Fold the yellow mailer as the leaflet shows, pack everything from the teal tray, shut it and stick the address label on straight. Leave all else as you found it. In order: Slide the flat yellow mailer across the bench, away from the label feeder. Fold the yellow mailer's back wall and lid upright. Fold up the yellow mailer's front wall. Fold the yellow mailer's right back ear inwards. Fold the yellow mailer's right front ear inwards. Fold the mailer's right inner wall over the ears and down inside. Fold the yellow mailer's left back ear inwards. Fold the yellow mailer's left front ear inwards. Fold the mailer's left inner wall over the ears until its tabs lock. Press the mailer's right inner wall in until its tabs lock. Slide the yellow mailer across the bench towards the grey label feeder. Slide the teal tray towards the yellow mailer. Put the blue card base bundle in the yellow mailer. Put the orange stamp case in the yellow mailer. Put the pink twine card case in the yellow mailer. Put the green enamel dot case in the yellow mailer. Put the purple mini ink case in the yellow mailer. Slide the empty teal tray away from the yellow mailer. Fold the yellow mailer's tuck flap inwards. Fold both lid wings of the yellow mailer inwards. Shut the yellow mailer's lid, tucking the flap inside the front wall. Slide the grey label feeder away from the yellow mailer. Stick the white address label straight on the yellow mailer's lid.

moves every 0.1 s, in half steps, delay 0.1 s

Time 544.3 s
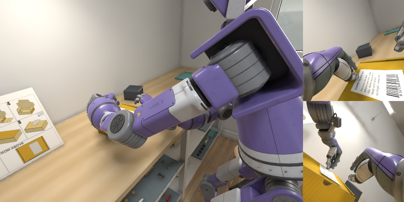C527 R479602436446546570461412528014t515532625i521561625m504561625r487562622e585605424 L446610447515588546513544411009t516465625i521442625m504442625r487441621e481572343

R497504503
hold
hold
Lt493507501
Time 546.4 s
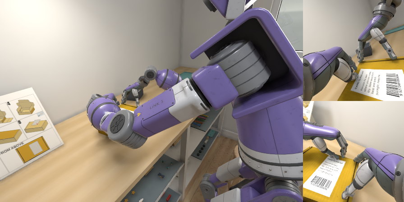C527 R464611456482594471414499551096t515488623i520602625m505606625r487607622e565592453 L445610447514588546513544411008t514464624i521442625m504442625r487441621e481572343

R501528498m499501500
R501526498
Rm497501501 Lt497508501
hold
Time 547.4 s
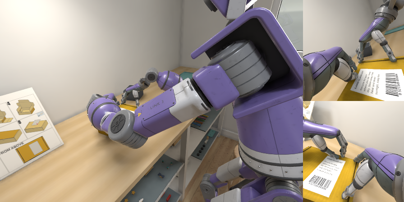C527 R464612457479594473414495551096t515487623i520602625m505605625r487607622e566593453 L445610446514588546513544411007t514464624i521442625m504442625r487441621e481572343

Rm495503501 Lt498510502
R500528500 Lt499510502
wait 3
Rm495504501 Lt499510502
hold
L503510497t500511502
Rm495504500 L521510487
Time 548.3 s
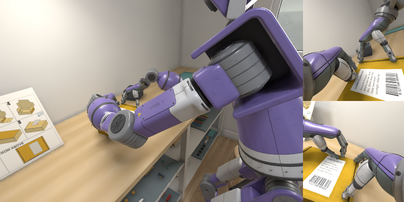C527 R464612456478594473414495551096t515487623i520602625m505606626r487607622e566593453 L445610447514588546513544411007t514464624i521442625m504442625r487441621e481572344

L539510475
Rm494505500 L549510466
L548510464
L544512462t501509501
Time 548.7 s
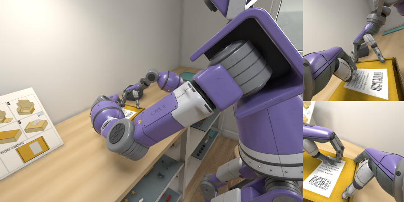C527 R464612456478594473414495551096t515487623i520602625m504606625r487607622e566593453 L453610441514588546513544411009t514466625i521442625m504442625r487441621e482575335

L542512463t502508501
L542512477
Rm495505501 L541512496t502507502
L532512522
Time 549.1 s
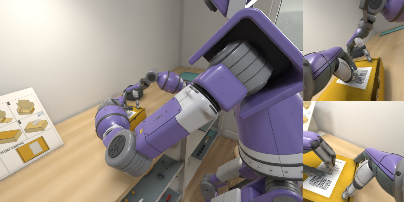C527 R464612456478594473414495551096t515487623i520602625m504606625r487607622e566593453 L462610435513588546513544411010t514467624i521442625m504442625r487441621e483576324

Rm495506501 L520512541t502506502
Rm495506500 L492512544t502505501
L466510540
L448510535t499504501
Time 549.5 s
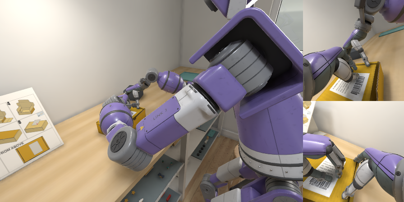C527 R464612456478594473414495551096t515487623i520602625m504607625r487607622e566593453 L462610443514588546513544411010t519466625i521442625m504442625r487441621e483577332

L445508533
L445508531t495503501
L444508529t494504501
Rm496501501 L446510514t493502500
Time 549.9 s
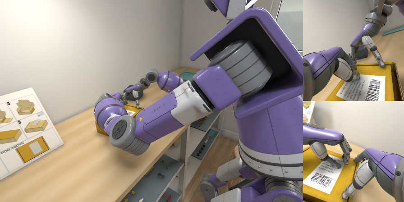C527 R464612457478594473414495551096t516487623i520602625m503613624r487607622e566593453 L453610448515588546513544411010t520467625i521442625m504442625r487441621e482575340

Rm497495502 L449510498t491501500
R503526499t496499500m498490503 L452510475t488500500
Rt493497499m499487504 L461506458t486501500
R506526501t490497499m499483505 L484508450t484501499
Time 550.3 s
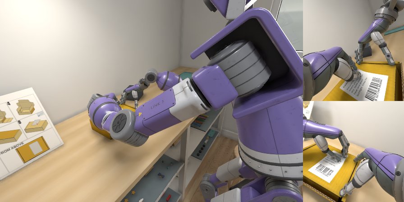C527 R463612457478594472415495552096t522490624i520602625m502620622r487607622e566593453 L445610447515588546513544411008t519464625i521442625m504442625r487441621e482573346

R507528499t489497498m499481505 L516510457t491503500
Rt488497498m499479505 L535510463
Rt489498498m499477505 L544510469t498506501
Rt490498499m498476505 L550510469t501507502
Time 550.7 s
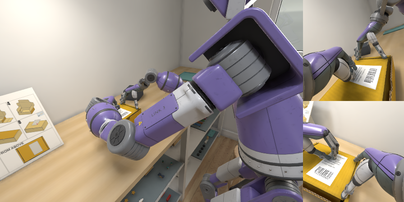C527 R463612457478594473415495552096t516487623i520602625m504616623r487607622e566593453 L448611438514588546513544411003t508460623i521442625m504442625r487441621e482575335

R508530497t491499499m498475504 L552512470t503509502
Rt491500499m498473504 L554512471t504509503
Rm498472504 L551512472t505510503
Rm498471504 L534510482t505511504
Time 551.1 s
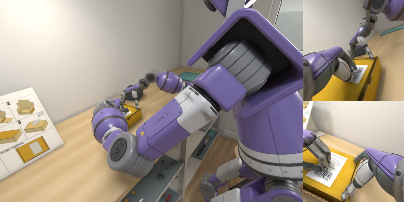C527 R463612457478594473415495552096t516485622i520602625m504615623r487607622e566593453 L458611432514588546513544411004t510460623i521442625m504442625r487441621e485578324

Rt493503500m498471503 Lt504512503
Rm498471503 Lt503512503
Rt495506501m498470503 Lt504512503
R509530495t496507502m498470503 Lt504516503i500497500m500497500r500497500
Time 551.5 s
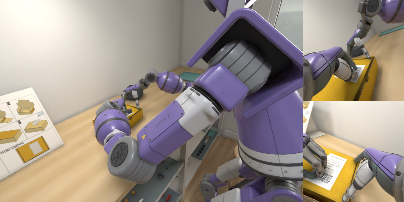C527 R463612457477594473415494552096t513484621i520602625m505611624r487607622e566593453 L461611431514588546513544411005t514462624i521442625m504442625r487441621e486578320

R509524495496498490500t496508502m498469503 L503504499t504523502i500491500m500491500r500491500
R508516497497498492500t497509503 L503498499t504531501i500486500m500486500r500489500
R506510496498500495500t497508502m498470502 L501496498t502531500i500489500r500489500
R505504498t497507502 L499492497t498527499
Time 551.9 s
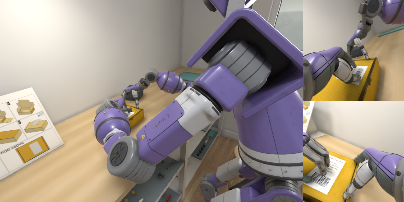C527 R463611457476594474415493552095t514490624i520602625m503597627r487607622e566593453 L461609431514588546513544411034t521478625i521429625m504429625r487430621e485578320

R503490497t497505501m499483500 L499484497t496521499
R506474501498498495500t497503500m500491500 L498472495t494514499
R522456509t499499499m500499500 L495462476t496504500
R543448522t503494499m501516500 L489458454t497487501
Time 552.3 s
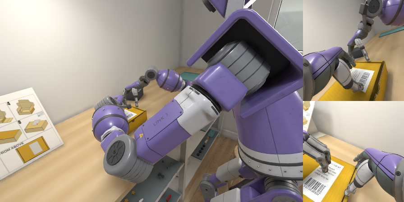C527 R464607457478594473414495552082t511495624i520602625m502582627r487607622e565592453 L461605430514588545513544411055t517498624i521428625m504427625r487427621e484576319

R562448533t504493499m502521499 L485464433t499482501
R569452536m502519498 L483470423
R572452539m501511498 L481474416t500492500e506470431
R566458534 L482474419
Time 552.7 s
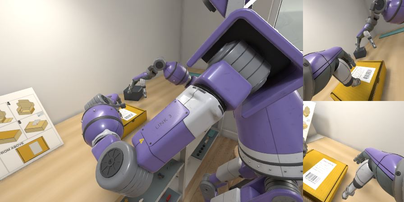C527 R477596464479594473414495551096t515488623i520602625m504603626r487607622e572590460 L457597416514588546513544411039t515481625i521428625m504427625r487427621e484572308

R541474522 L481472416t500498500
L481472418
L479474415
L482478425
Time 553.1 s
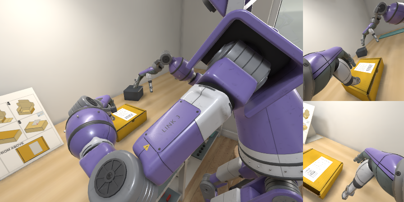C527 R484591468479594473414495551096t515488623i520602625m504606625r487607622e578589464 L453591398514588546513544411037t515479625i521428625m504427625r487427621e486565294

R500500500 L489486454
L495494485
hold
hold
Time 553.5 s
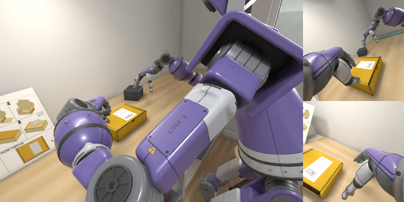C527 R484591468479594473414496551096t515488623i520602625m504606625r487607622e578589464 L451588390514588546513544411036t515479625i521428625m504427625r487427621e489561288

L500502500
hold
R503502499 L500502500
L500502500
hold
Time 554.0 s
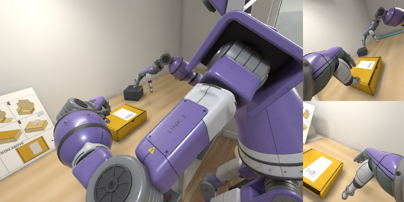C527 R484591467479594473414496551096t515488623i520602625m504606625r487607622e578589464 L451589390514588545513544411036t515479625i521428625m504427625r487427621e489561288

R500500500 L500502500
hold
hold
hold
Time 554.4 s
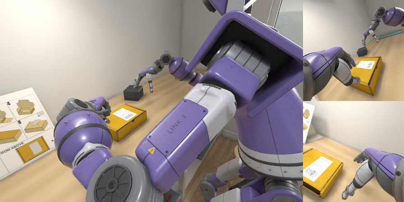C527 R484591467479594473414496551096t515488623i520602625m504606625r487607622e578589464 L451589390514588545513544411036t515479625i521428625m504427625r487427621e489562288

hold
hold
hold
hold
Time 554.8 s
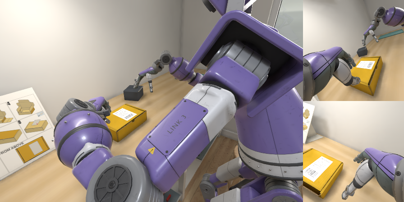C527 R484591467479594473414496551096t515488623i520602625m504606625r487607622e578589464 L451589390514588545513544411036t515479625i521428625m504427625r487427621e489562288

done
